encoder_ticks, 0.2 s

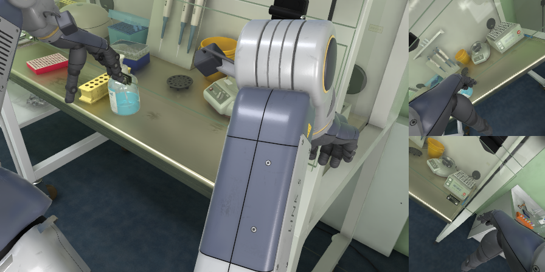R joints 73 56 -53 116 53 -98 16, 443 -337 1011, 0 0 -100, 100 0 0, 96, tips 15 -12 123, 21 106 124, 4 106 125, -13 107 122, -28 104 102. L joints -66 50 59 119 -43 -98 -23, 451 107 983, 0 0 -100, -100 0 0, 96, tips 15 12 123, 21 -106 124, 4 -106 125, -13 -107 122, -28 -104 102. Torso joints 566. Camera 68 -479 1348, 63 51 -59, 63 -77 2
2875,2682,1442,3363,2653,930,2225,96,15,-12,123,21,106,124,4,106,125,-13,107,122,-28,104,102,1294,2621,2719,3402,1556,938,1792,96,15,12,123,21,-106,124,4,-106,125,-13,-107,122,-28,-104,102,566

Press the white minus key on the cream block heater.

2874,2683,1442,3362,2653,930,2225,96,15,-12,123,21,106,124,4,106,125,-13,107,122,-28,104,102,1294,2621,2719,3401,1556,938,1792,96,19,10,124,21,-107,124,4,-106,125,-13,-107,122,-28,-104,102,566
